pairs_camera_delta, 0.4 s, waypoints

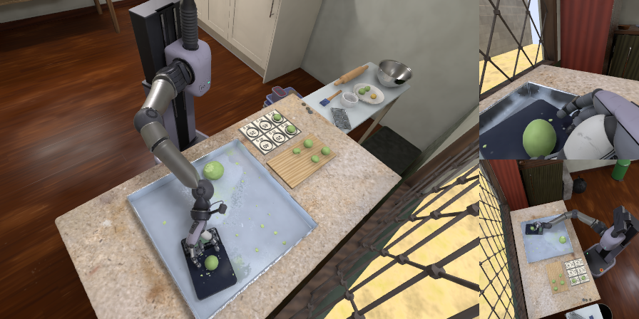R -99 298 756, 45 86 26, -72 52 -46, 39, tips 12 4 105, 12 75 105, 5 36 62, -8 34 56. Base. Camera 863, 10 -58 -81

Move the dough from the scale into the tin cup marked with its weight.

position x=+8 y=+18 z=+6 grip=-3 thumb thumb_x=+0 thumb_y=+3 thumb_z=+0 index index_x=+0 index_y=-4 index_z=+0 middle middle_x=+0 middle_y=+0 middle_z=+0 ring ring_x=+0 ring_y=+0 ring_z=+0
